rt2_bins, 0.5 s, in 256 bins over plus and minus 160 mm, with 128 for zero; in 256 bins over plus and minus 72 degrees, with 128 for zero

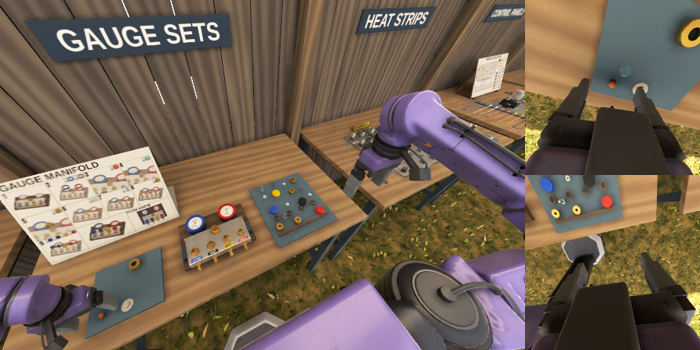R 303 -416 274, 0 0 -100, 0 -100 0, 94. L 360 364 41, 0 0 -100, 14 -99 0, 79. Base. Camera 124 -32 644, 64 -28 -72, -40 -92 0

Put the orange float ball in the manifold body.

0 128 128 128 128 128 128 0 127 128 114 128 128 128 174 128 128 128
